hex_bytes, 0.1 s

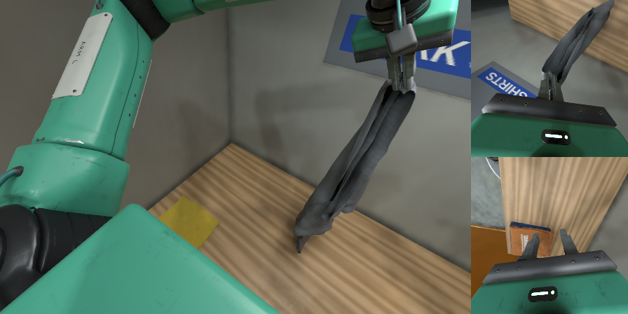R 521 452 21, 0 100 0, 31 0 95, 45. L 290 167 345, 56 82 9, -71 43 56, 4. Base. Head 34 46. Camera 1717, 0 72 70, 100 0 0

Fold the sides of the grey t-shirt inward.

8078077DC8008008009797E77EA7DD800800800FFF800800800800800
